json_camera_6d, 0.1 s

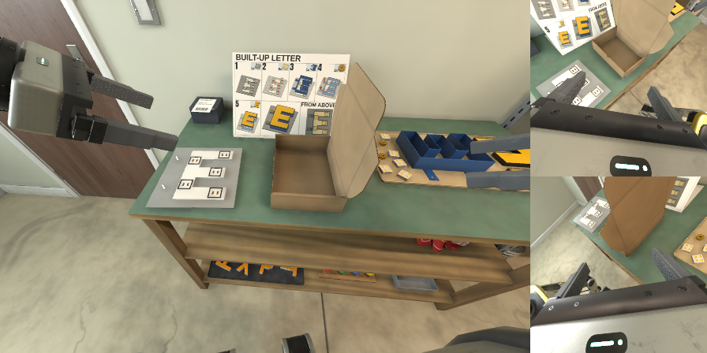R 325 -23 297, -64 4 76, 67 -46 59, 110. L -158 -82 279, 63 9 77, 56 64 -53, 110. Base. Head -9 46. Camera 468, 0 -69 -72
{"right": {"position": [0.325, -0.023, 0.297], "rotation": [-0.374, -0.889, -0.264, 0.667, -0.455, 0.590], "gripper": 0.110}, "left": {"position": [-0.158, -0.082, 0.279], "rotation": [0.538, -0.766, -0.353, 0.562, 0.638, -0.527], "gripper": 0.110}, "base": [0.000, 0.000, 0.000], "head": [-0.162, 0.806]}

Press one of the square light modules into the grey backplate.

{"right": {"position": [0.325, -0.023, 0.297], "rotation": [-0.374, -0.889, -0.264, 0.667, -0.455, 0.590], "gripper": 0.110}, "left": {"position": [-0.158, -0.082, 0.279], "rotation": [0.538, -0.766, -0.353, 0.562, 0.638, -0.527], "gripper": 0.110}, "base": [0.000, 0.000, 0.000], "head": [-0.162, 0.806]}
